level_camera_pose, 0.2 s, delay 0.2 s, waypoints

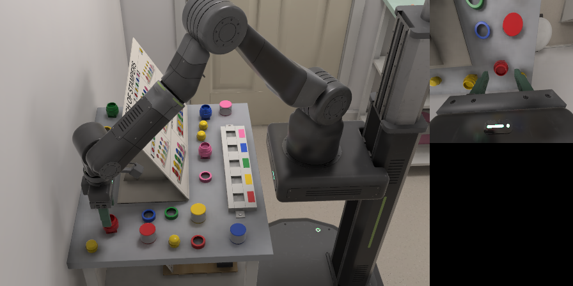R -259 943 822, 0 100 0, 6 0 -100, 58. Base. Camera 1013, 0 66 75, 100 0 0
R435736455500600500506500400058 B500500500

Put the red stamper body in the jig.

R435741455500600500505500400058
